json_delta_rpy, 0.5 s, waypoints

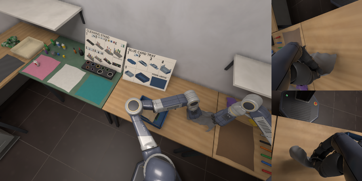R 492 -94 259, 42 -18 -89, -76 46 -45, 0, tips 15 46 121, 22 55 125, 4 54 125, -13 50 122, -27 52 109. L 508 74 211, 63 -8 -77, 63 63 45, 0, tips 8 -43 124, 18 -45 124, 3 -54 128, -13 -47 122, -28 -49 110. Base. Camera 61 334 1004, 48 15 -86, 37 -93 5

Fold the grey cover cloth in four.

{"right": {"position": {"x": -48.5, "y": -10.1, "z": -6.0}, "rotation": {"roll": 0.9, "pitch": 0.5, "yaw": 8.6}, "thumb": {"thumb_x": 2.3, "thumb_y": 11.8, "thumb_z": -5.0}, "index": {"index_x": -1.4, "index_y": -10.1, "index_z": -4.3}, "middle": {"middle_x": 0.0, "middle_y": -3.7, "middle_z": -1.4}, "ring": {"ring_x": 0.0, "ring_y": -0.1, "ring_z": 0.0}, "little": {"little_x": 0.1, "little_y": 0.7, "little_z": -0.1}}, "left": {"position": {"x": -55.1, "y": 6.3, "z": 21.8}, "rotation": {"roll": 10.8, "pitch": 8.8, "yaw": -8.1}, "thumb": {"thumb_x": 9.5, "thumb_y": -22.7, "thumb_z": -9.1}, "index": {"index_x": 1.2, "index_y": 9.5, "index_z": -4.2}, "middle": {"middle_x": 1.2, "middle_y": 11.4, "middle_z": -5.7}, "ring": {"ring_x": 0.1, "ring_y": -0.2, "ring_z": -0.1}}, "base": {"forward": -0.1, "left": 0.2, "turn_left": 0.0}}
